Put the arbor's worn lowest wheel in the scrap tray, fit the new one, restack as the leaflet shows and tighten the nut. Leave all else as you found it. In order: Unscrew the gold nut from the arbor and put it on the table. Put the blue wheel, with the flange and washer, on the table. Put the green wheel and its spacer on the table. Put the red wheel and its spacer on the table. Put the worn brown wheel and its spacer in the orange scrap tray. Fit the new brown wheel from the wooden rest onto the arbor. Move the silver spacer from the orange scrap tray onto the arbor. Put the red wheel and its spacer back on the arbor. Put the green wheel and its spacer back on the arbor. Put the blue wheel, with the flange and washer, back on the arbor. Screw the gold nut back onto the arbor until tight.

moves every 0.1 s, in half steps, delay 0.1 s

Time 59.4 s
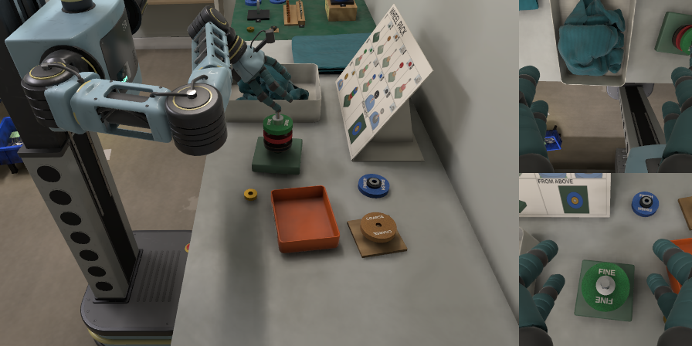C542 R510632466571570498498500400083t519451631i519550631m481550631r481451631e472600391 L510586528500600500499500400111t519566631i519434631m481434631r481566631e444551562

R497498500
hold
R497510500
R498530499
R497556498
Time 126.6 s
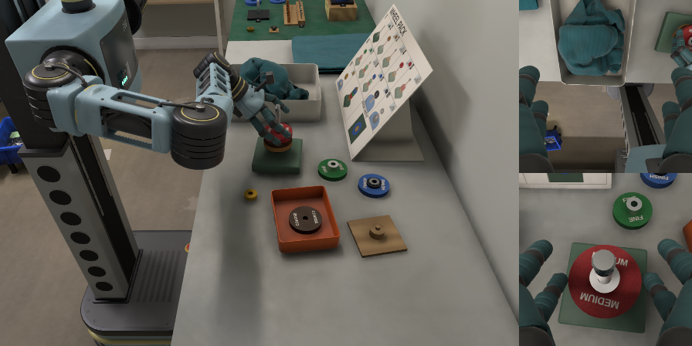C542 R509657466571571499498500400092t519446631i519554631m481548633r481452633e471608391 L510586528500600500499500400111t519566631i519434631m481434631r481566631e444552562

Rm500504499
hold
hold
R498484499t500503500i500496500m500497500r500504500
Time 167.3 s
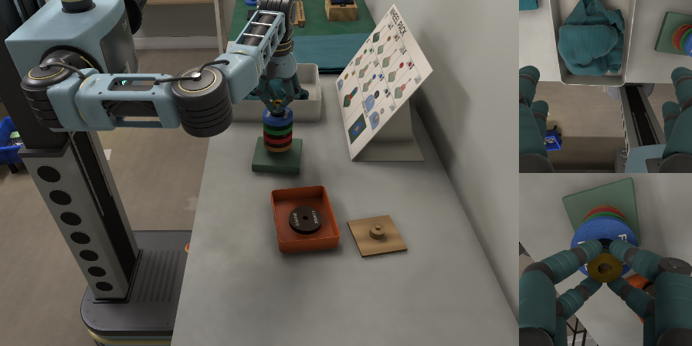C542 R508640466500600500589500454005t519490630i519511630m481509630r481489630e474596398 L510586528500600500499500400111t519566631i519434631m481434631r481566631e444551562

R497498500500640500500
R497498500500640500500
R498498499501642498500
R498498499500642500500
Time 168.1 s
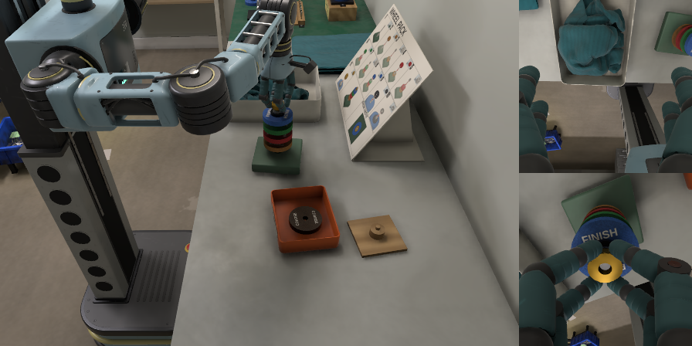C542 R507640466500600500447500415005t519490630i519511630m481509630r481490630e474595398 L510586528500600500499500400111t519566631i519434631m481434631r481566631e444552562

R498498499500640500500
R498498499500640500500
R498498499500642500500
R498498499500642500500
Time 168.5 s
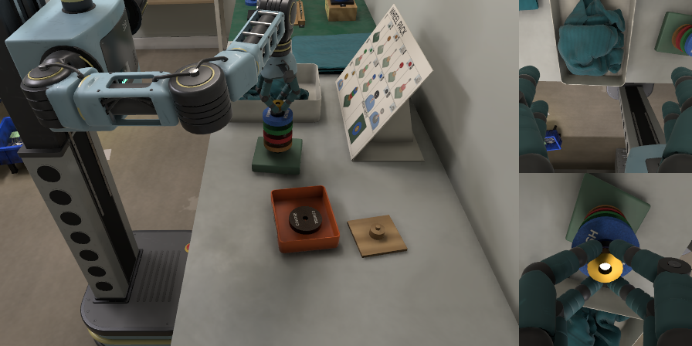C542 R507641466500600500402500482005t519490630i519511630m481509630r481490630e473594398 L510586528500600500499500400111t519566631i519434631m481434631r481566631e444552562

R498498499500642500500e499486502
R498498499500640500500
R498498499500640500500
R498498499500640500500
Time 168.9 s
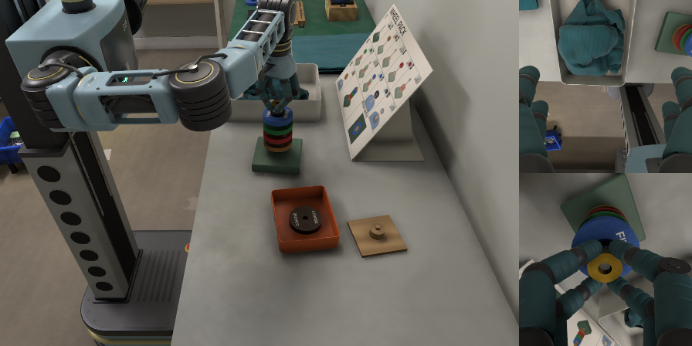C542 R508641466500600500420500561005t519490630i519511630m481509630r481490630e473593398 L510586528500600500499500400111t519566631i519434631m481434631r481566631e444552562

R498498499500640500500
R498498499500632500500
R497498498500594500500
R497498498500550500500
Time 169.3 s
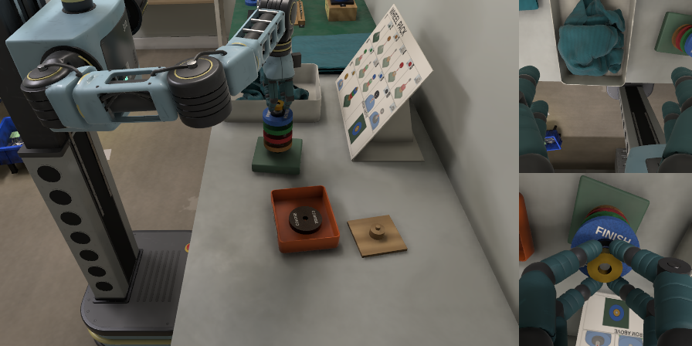C542 R508641466500600500490500599005t519490630i519511630m481509630r481490630e473592398 L510586528500600500499500400111t519566631i519434631m481434631r481566631e444552562

hold
Rt500503499i500493497m500496498r500505498
hold
R497498498501500498500
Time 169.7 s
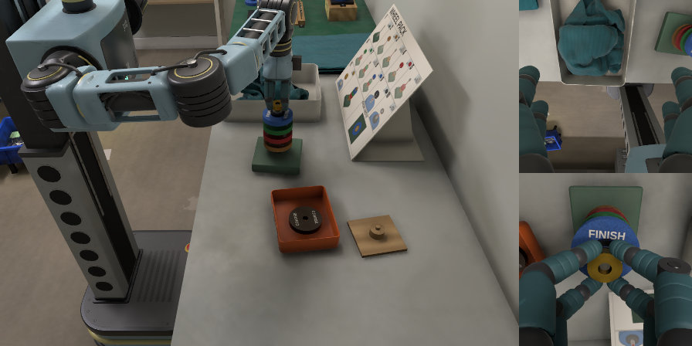C542 R508641466500600500512501599005t519489630i519511630m481509630r481489630e473591398 L510586528500600500499500400111t519566631i519434631m481434631r481566631e444552562

Rm500495498
hold
hold
Rt500501499i500496498m500498499r500503499
R497498498500492500500t500499500i500501500m500501500r500501500
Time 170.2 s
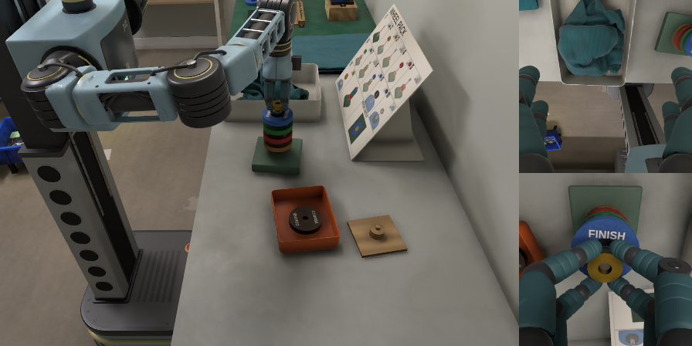C542 R508641466500600500512500599005t519489630i519511630m481509630r481489630e473591398 L510586528500600500499500400111t519566631i519434631m481434631r481566631e444552562

R497498498500454500500t500498500i500502500m500502500r500498500
R498498499500410500500t500496500i500504500m500504500r500496500
R498498499500378500500t500496500m500504500r500496500
R497498500500364500500
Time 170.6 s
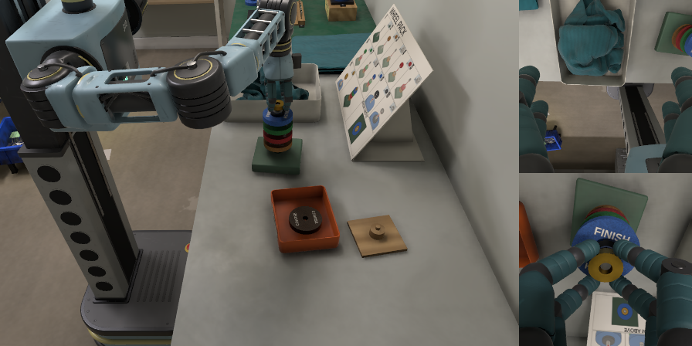C542 R508641466500600500480500598012t519487630i519515631m481512630r481486631e473592398 L510586528500600500499500400111t519566631i519434631m481434631r481566631e444552562

R497498500500360500500i500501500m500502500
R497500498500360500500i500501500m500502500r500499500
R497500498500360500500t500499500i500501500m500503500r500498500
R497500498500360500500t499498501i500502500m500503501
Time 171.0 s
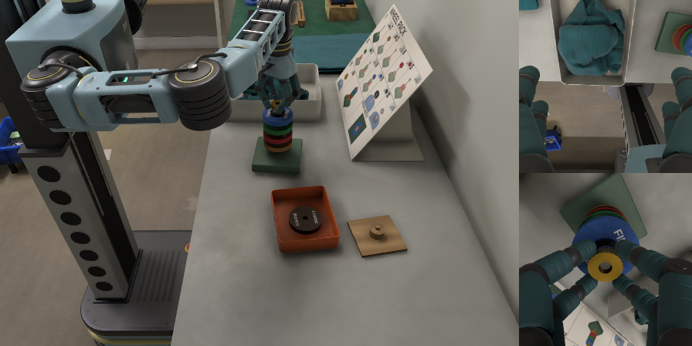C542 R508640466500600500415500553015t519484630i519516631m481515630r481484631e473593398 L510586528500600500499500400111t519566631i519434631m481434631r481566631e444552562

R498498499498360499500
R498498499498360499500
R498498499501360498500
R498500499500360500500r500499500
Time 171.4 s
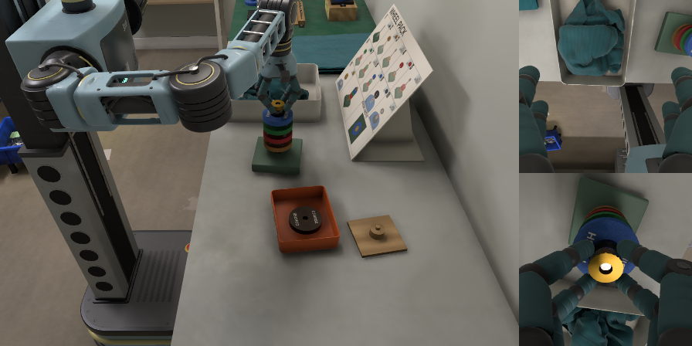C542 R508640466500600500404500473019t518483631i519518631m481517631r481483631e473594398 L510586528500600500499500400111t519566631i519434631m481434631r481566631e444552562

R498500499500360500500
R497500498500360500500
R496498499500360500500
R497498498500360500500
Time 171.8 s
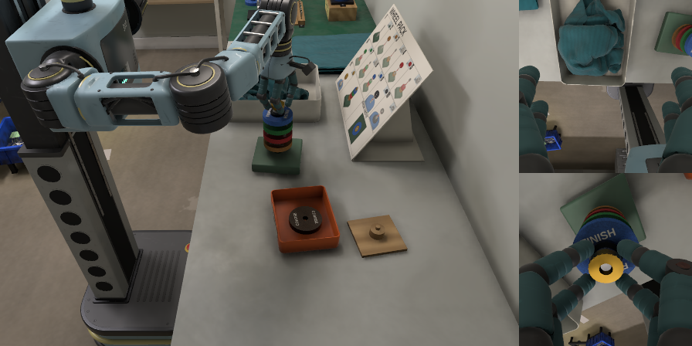C542 R508641466500600500455500411019t518483631i519518631m481518631r481482631e474595398 L510586528500600500499500400111t519566631i519434631m481434631r481566631e444552562

R498498499500360500500
R498500499500360500500
R498500499500360500500
R498500499500360500500
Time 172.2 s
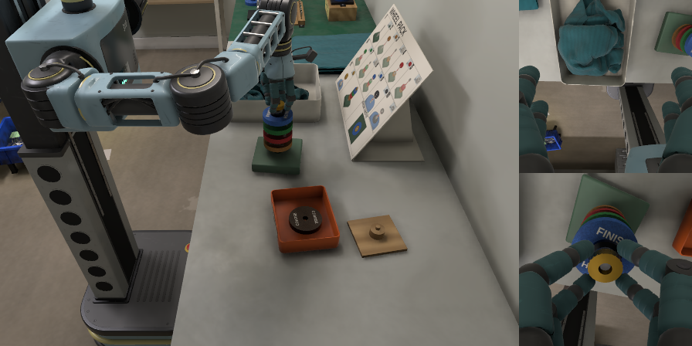C542 R508641466500600499535500406019t518483631i519518631m481518631r481482631e474595398 L510586528500600500499500400111t519566631i519434631m481434631r481566631e444552562

R498498499502360501500
R498498499502360501500
R498498499502360501500
R497498498500360500500
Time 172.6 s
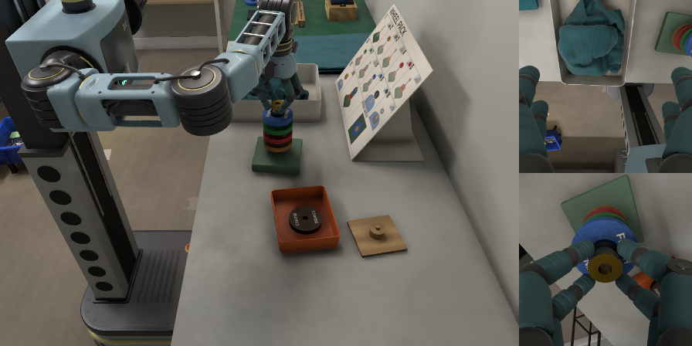C542 R508640466500600500593500462019t518483631i519518631m481518631r481482631e474596398 L510586528500600500499500400111t519566631i519434631m481434631r481566631e444552562

R497498498500360500500
R496500499500360500500
R497500500500360500500
R498500499500366500500
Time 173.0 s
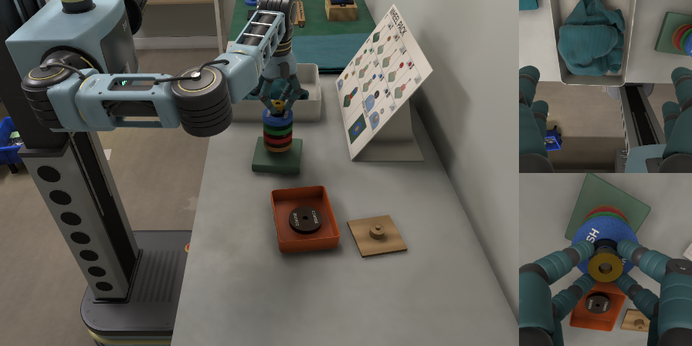C542 R508640466500600500590500543019t518483631i519518631m481518631r481482631e474596398 L510586528500600500499500400111t519566631i519434631m481434631r481566631e444552562

R498498499500406500500
R498498499500450500500
hold
hold
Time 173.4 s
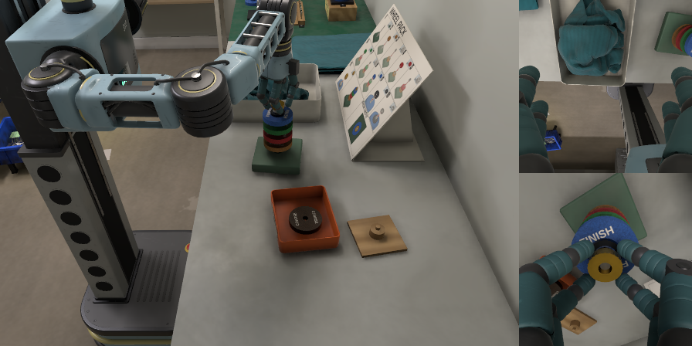C542 R508640466500600500558500582019t518483631i519518631m481518631r481482631e474596398 L510586528500600500499500400111t519566631i519434631m481434631r481566631e444552562

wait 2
Rt500505500i500496500m500495500r500504500
hold
Rm500495500r500504500
R498500499500508500500t500504500i500496500m500496500r500504500
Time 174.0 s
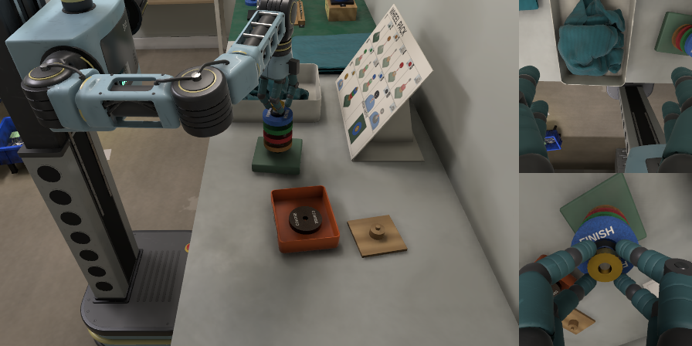C542 R508640466500600500557500582014t518486631i519516631m481515631r481484631e474596398 L510586528500600500499500400111t519566631i519434631m481434631r481566631e444552562

R498500499500546500500i500496500r500504500
R498500499500590500500t500501500i500499500r500501500
R498500499500624500500t500505498i500494498m500492497r500507498
R498500499501636498500t500508497i500489496m500487495r500511496
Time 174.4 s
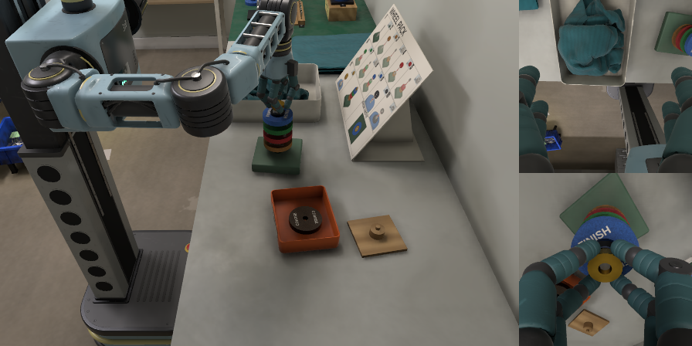C542 R508641466500600500574500568008t518488631i519512631m481512631r481487631e474596399 L510586528500600500499500400111t519566631i519434631m481434631r481566631e444552562

R497500498501640498500t500510496i500488495m500486494r500513495
R497498498501640498500
R496498499500640500500i500490496
R497498500500640500500i500491496
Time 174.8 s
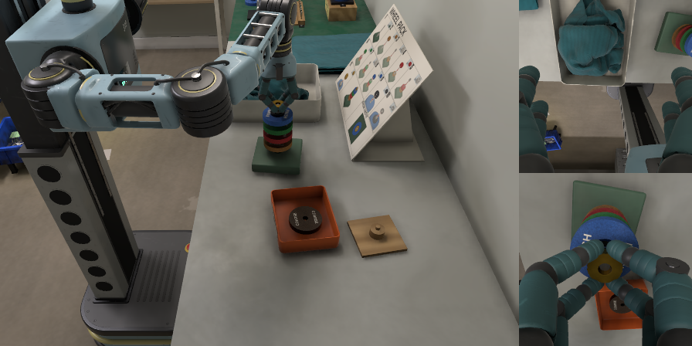C542 R508641466500600500600500493001t519491630i519509630m481508630r481491630e474596398 L510586528500600500499500400111t519566631i519434631m481434631r481566631e444552562

R497498500500640500500
R497498500501640498500i500492497m500491496r500508496
R497498500501640498500t500505498e500492500
R498498499500640500500i500493497r500508497
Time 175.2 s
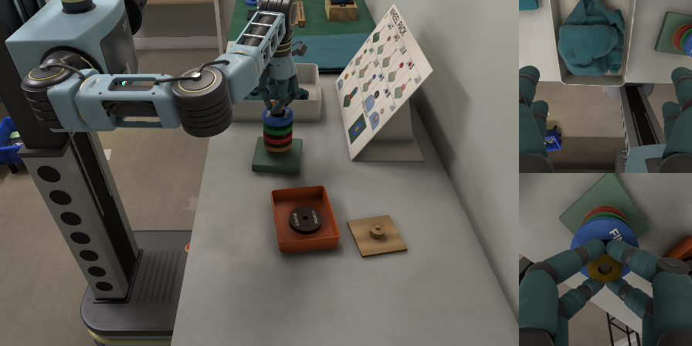C542 R508641466500600500563500422000t519492630i519508630m481508630r481491630e474596398 L510586528500600500499500400111t519566631i519434631m481434631r481566631e444552562

R498498499500640500500m500492496r500507497
R498498499500642500500
R498498499500642500500i500494497m500493497r500507497
R498498499500640500500t499503499i500494498r500506498
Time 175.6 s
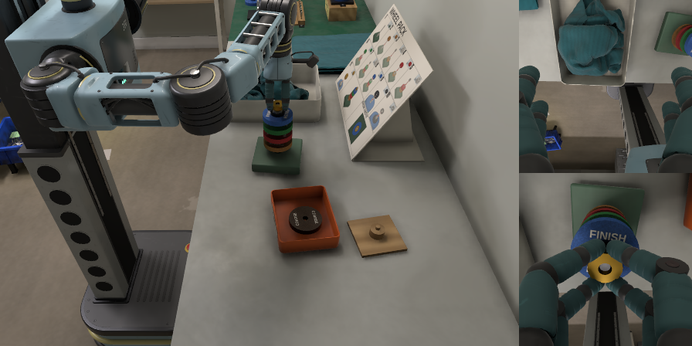C542 R508641466500600500485500401000t520492630i519509630m481508630r481491630e474595398 L510586528500600500499500400111t519566631i519434631m481434631r481566631e444551562

R498498499500640500500
R498498499500640500500i500495498m500494498
R498498499500640500500r500505498
R498498499500640500500t499502499i500496498m500495498r500504498
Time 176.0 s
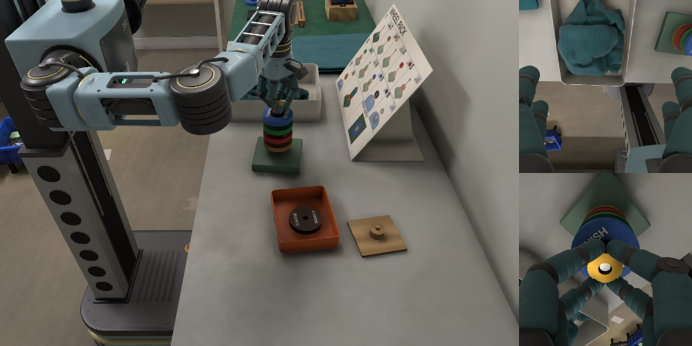C542 R507641466500600500417500444001t519492630i519509630m481508630r481491630e474595398 L510586528500600500499500400111t519566631i519434631m481434631r481566631e444551562

R498498499500640500500t499501500i500497499m500496499r500503499
R498498499500642500500i500498499m500497499r500502499
R498498499500642500500i500499500m500498499
R498498499500640500500t499501500r500501500
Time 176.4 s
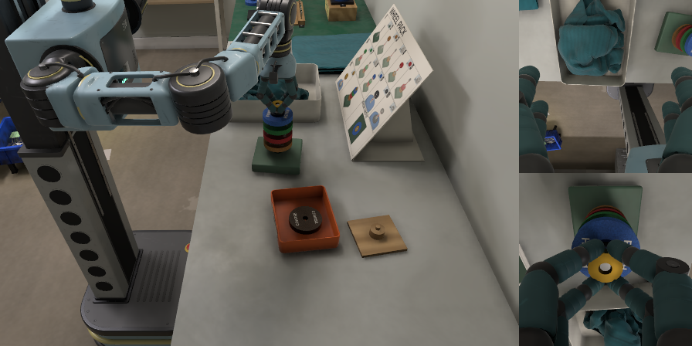C542 R508641466500600500403500523002t519491630i519509630m481509631r481491630e473594398 L510586528500600500499500400111t519566631i519434631m481434631r481566631e444551562

R498498499500640500500t499500500i500499500m500498499e499490502
R498498499500640500500i500499500m500499499
R498498499500640500500r500500499
R498500499500634500500
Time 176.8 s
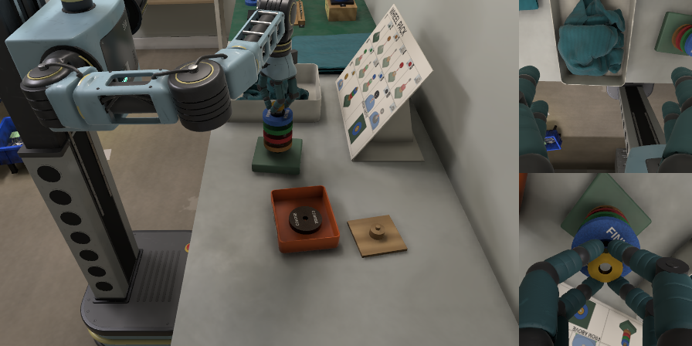C542 R508641466500600500452500588002t519491631i519510631m481509631r481491631e473593398 L510586528500600500499500400111t519566631i519434631m481434631r481566631e444552562

R498498499500594500500m500499500
R498498499500550500500i500500499
hold
Rr500501500
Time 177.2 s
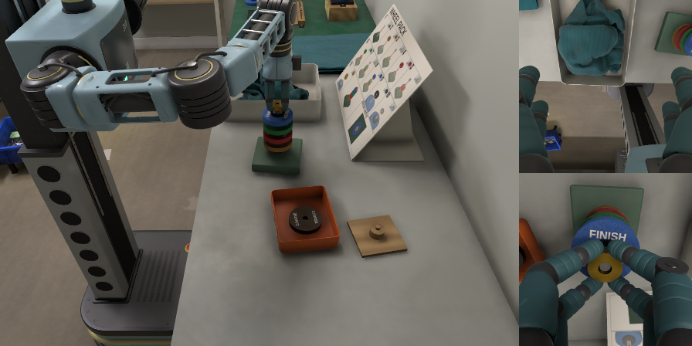C542 R508641466500600499510501599002t519491631i519509630m481509631r481490630e473592398 L510586528500600500499500400111t519566631i519434631m481434631r481566631e444552562

Ri500498500m500498499r500502500
Rt500502499i500497499m500496498r500504499
Rt500501499i500498499m500497498r500502499
Rt500497500i500502500m500502500r500498500
R498498499501476498500t499492501i500507501m500507501r500493501
R498498499500432500500t499491501i500508501m500509501r500492501
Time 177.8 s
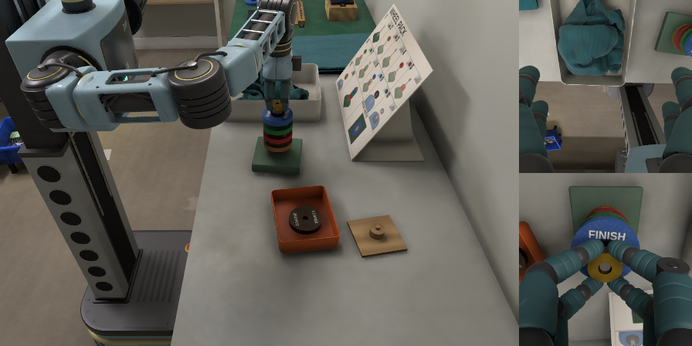C542 R508641466500600500512501599003t519491630i519510630m481509630r481490630e473592398 L510586528500600500499500400111t519566631i519434631m481434631r481566631e444552562

R497498498500392500500t499492501i500508501m500509501r500492501
R497500498500368500500t500495500m500505500
R497500498500362500500t500499500i500502500m500502500r500498500
R498500499500360500500
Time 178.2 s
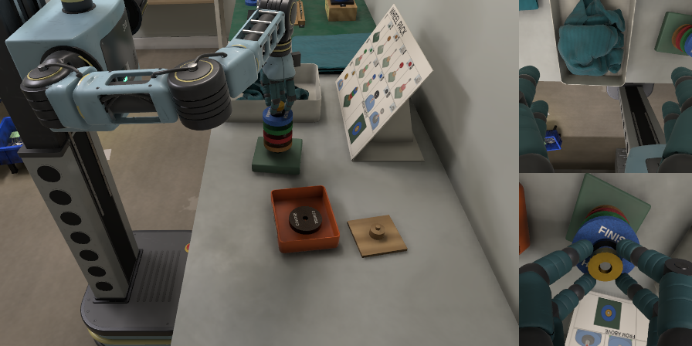C542 R508641466500600500462500592021t518481632i519518631m481518631r481482631e473593398 L510586528500600500499500400111t519566631i519434631m481434631r481566631e444552562

R498500499500360500500
R497500500500360500500t500501500
R497498500500360500500
R498498499500360500500
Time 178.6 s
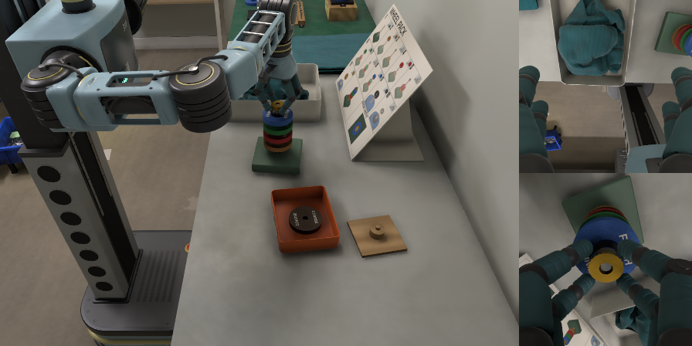C542 R508641466500600500406500534021t518481631i519518631m481519631r481481631e473594398 L510586528500600500499500400111t519566631i519434631m481434631r481566631e444552562

R498498499500360500500
R497500498500360500500
R497500498500360500500
R497500498501360498500
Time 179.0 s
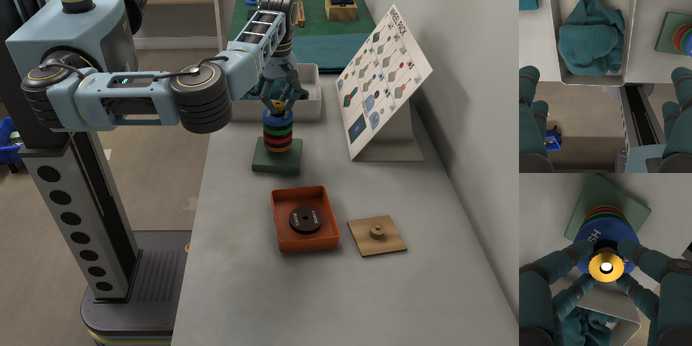C542 R508641466499600500411499454020t518482631i519518631m481519631r481482631e474595398 L510586528500600500499500400111t519566631i519434631m481434631r481566631e444552562

R498498499501360498500
R498498499501360498500
R498498499500360500500
R498500499500360500500
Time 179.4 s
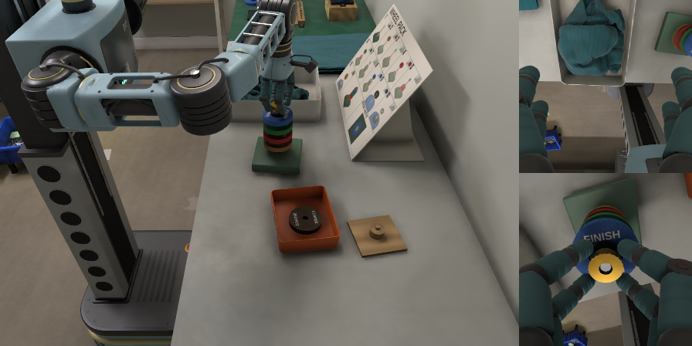C542 R508641466500600500474500404020t518482631i519518631m481519631r481482631e474595398 L510586528500600500499500400111t519566631i519434631m481434631r481566631e444552562

R498500499500360500500
R498500499500358500500
R497498498500358500500
R496498499500360500500
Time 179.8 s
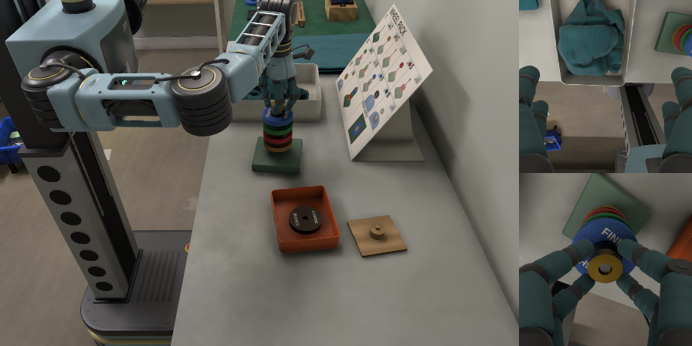C542 R508641466500600500553500415020t518482631i519518631m481519631r481482631e474596398 L510586528500600500499500400111t519566631i519434631m481434631r481566631e444552562

R496498499500360500500
R498500499500360500500
R498500499500360500500
R498498499500360500500
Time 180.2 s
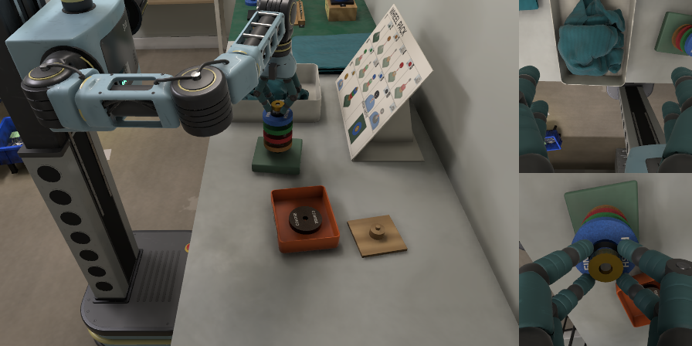C542 R508641466500600500598500482020t518482631i519518631m481519631r481482631e474596398 L510586528500600500499500400111t519566631i519434631m481434631r481566631e444552562

R498498499500360500500
R498498499500360500500
R498500499500384500500
R497500498500428500500
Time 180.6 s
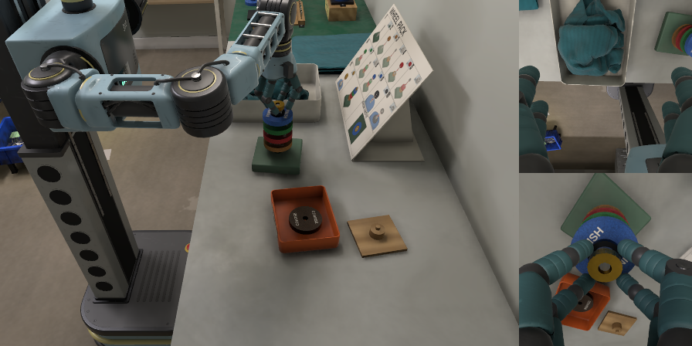C542 R508641466500600500580500561020t518482631i519518631m481519631r481482631e474596398 L510586528500600500499500400111t519566631i519434631m481434631r481566631e444552562

hold
hold
R498498499
hold
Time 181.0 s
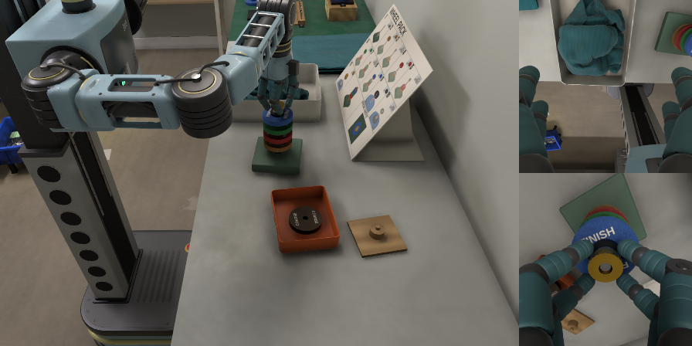C542 R508641466500600500557500582020t518482631i519518631m481519631r481482631e474597398 L510586528500600500499500400111t519566631i519434631m481434631r481566631e444552562

Rt500506500i500495500m500494500r500506500
hold
Rt500506500i500495500
Rt500501500i500495500m500495500r500505500
R498500499500508500500t500504498i500497498m500496498r500504498
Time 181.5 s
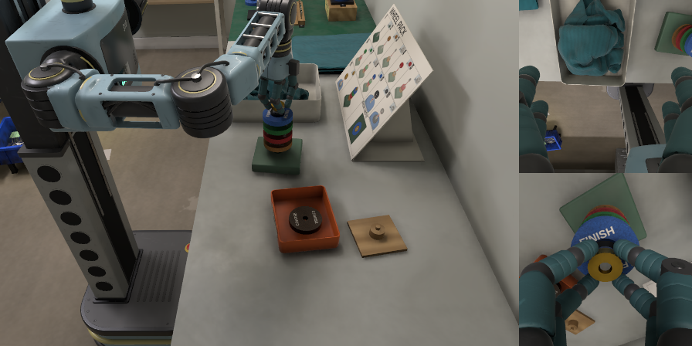C542 R508641466500600500557500582011t518486632i519514631m481514631r481486631e474597398 L510586528500600500499500400111t519566631i519434631m481434631r481566631e444552562

R498500499500546500500t500506497i500494497m500493497r500507497
R497500500500590500500i500496498r500505498
R497498500500624500500i500495498r500505498
R498498499500636500500t500505498i500494498m500493497r500505497
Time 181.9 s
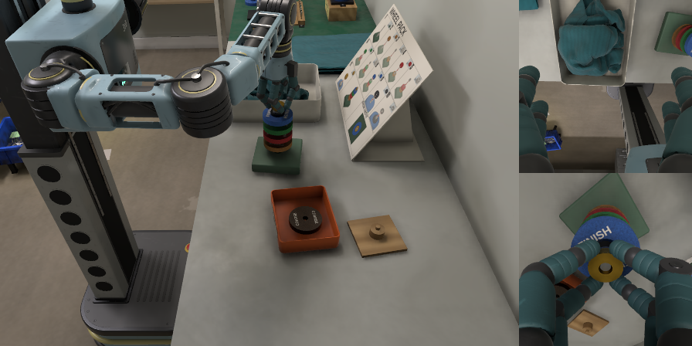C542 R508641466500600500574500568005t519489630i519511630m481511630r481491630e474597398 L510586528500600500499500400111t519566631i519434631m481434631r481566631e444552562

R498498499500640500500t500506498i500493498m500492497r500507497
R498498499501640498500i500493497m500491496r500508496
R497498500501640498500t500506498i500492497m500491496r500509496
R497498500501640498500t499506498m500491496
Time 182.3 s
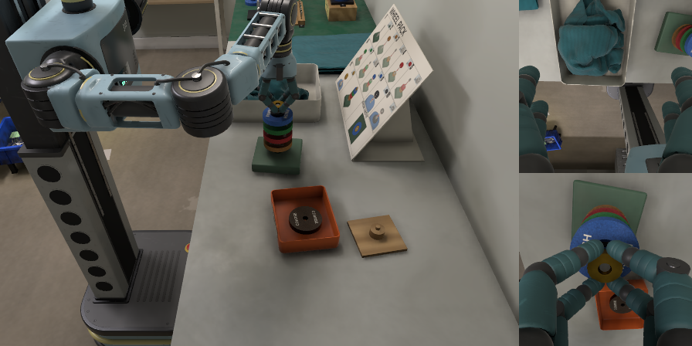C542 R508641466500600500600500493001t519491630i519509629m481508629r481491629e474597398 L510586528500600500499500400111t519566631i519434631m481434631r481566631e444552562

R497498500500640500500e498490499
R497498500500642500500i500492496r500509496
R498498499500642500500
R498496499500640500500
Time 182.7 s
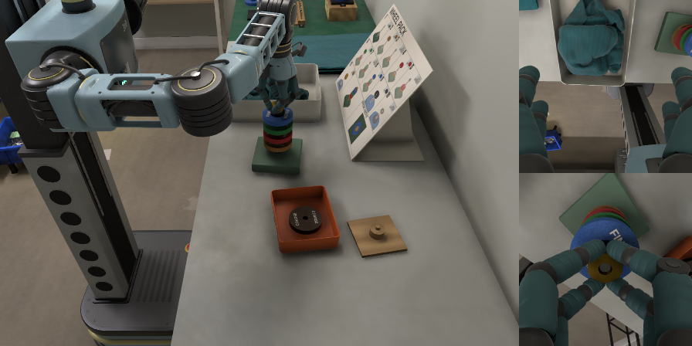C542 R508641466500600500563500422000t519492629i519509629m481508629r481492629e474595398 L510586528500600500499500400111t519566631i519434631m481434631r481566631e444552562

R498496499500640500500
R498498499500640500500
R498498499498640499500
R498498499498640499500
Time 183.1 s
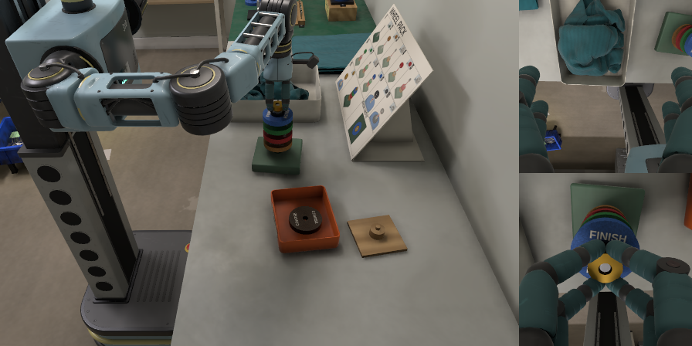C542 R508641466500600500485500401000t519492630i519508629m481508629r481492629e474595398 L510586528500600500499500400111t519566631i519434631m481434631r481566631e444552562

R498498499500640500500
R498498499500642500500
R498498499500642500500
R498496499500640500500
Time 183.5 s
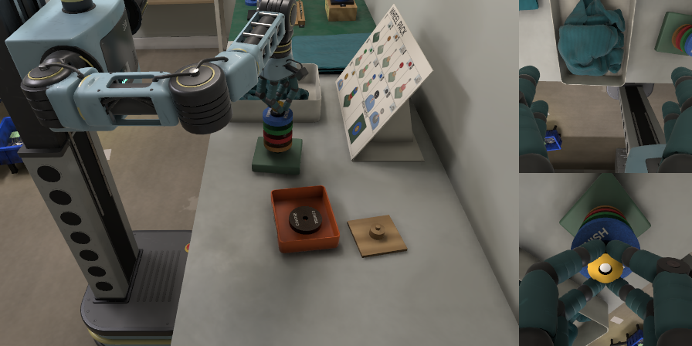C542 R508641466500600500417500444000t519492630i519509629m481508629r481492629e473595398 L510586528500600500499500400111t519566631i519434631m481434631r481566631e444552562

R498496499500640500500
R498498499500640500500
R498498499500640500500
R498496499500640500500
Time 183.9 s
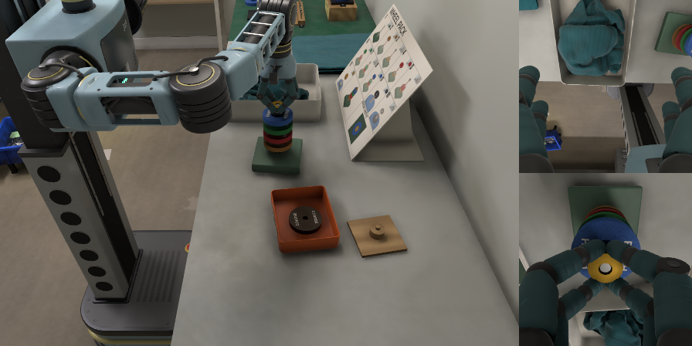C542 R508641466500600500403500523000t519492630i519509629m481508629r481492629e473594398 L510586528500600500499500400111t519566631i519434631m481434631r481566631e444552562

R498496499500640500500
R498498499500642500500
R498498499500640500500
R498498499500634500500
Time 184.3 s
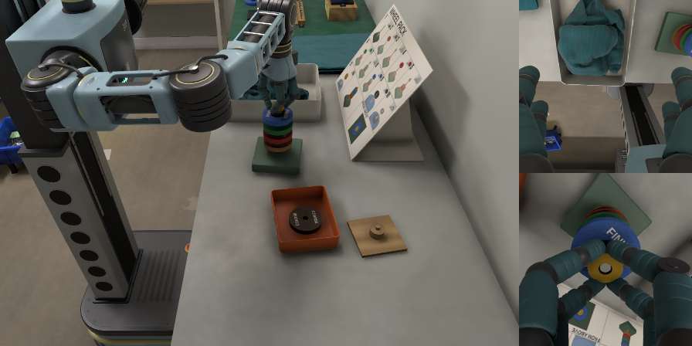C542 R508641466500600500452500587000t519492630i519509629m481508629r481492629e473593398 L510586528500600500499500400111t519566631i519434631m481434631r481566631e444552562

R498496499500594500500
R498496499500550500500
hold
hold
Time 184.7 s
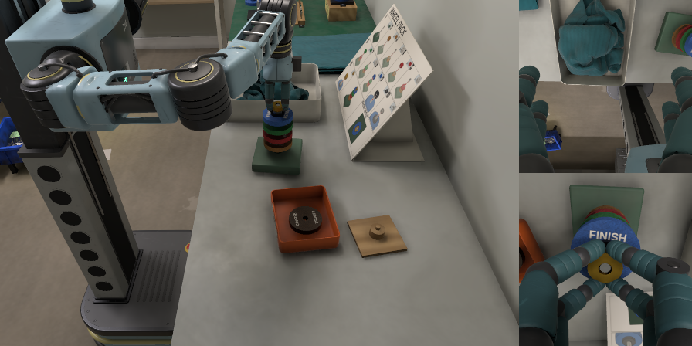C542 R508641466500600500510500599000t519492630i519509629m481508629r481492629e473593398 L510586528500600500499500400111t519566631i519434631m481434631r481566631e444552562

hold
R498498499
R498500499501492498500t499502499i500496498m500495498r500504498
R498500499500456500500t499495501i500503501m500504501r500496501
R498500499500416500500t499490502i500509502m500510502r500491502
